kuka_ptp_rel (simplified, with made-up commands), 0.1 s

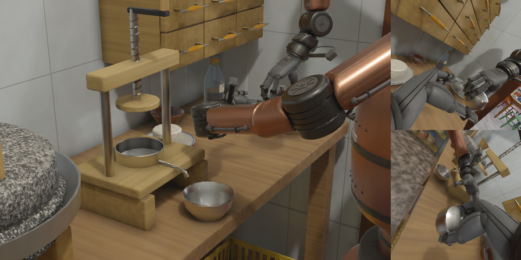R joints -6 46 -12 134 -36 -29 -16, 388 -81 175, 1 0 -100, 69 73 0, 60, tips 13 5 105, 17 78 107, 3 76 105, -11 76 102. L joints 48 104 65 72 -23 62 -17, 448 -9 192, -71 -69 -11, -70 71 4, 81, tips 13 10 103, 18 -89 104, 3 -89 105, -11 -90 102. Torso joints 212. Camera 160 1350 647, 29 -89 -36, -95 -31 -1

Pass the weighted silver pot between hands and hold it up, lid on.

R: PTP_REL {A1 0.14, A2 -1.03, A3 1.09, A4 0.08, A5 -1.73, A6 1.58, A7 0.46}
R: GRIP(45.4)
L: PTP_REL {A1 -0.44, A2 1.11, A3 0.27, A4 -1.77, A5 0.87, A6 2.17, A7 -0.64}
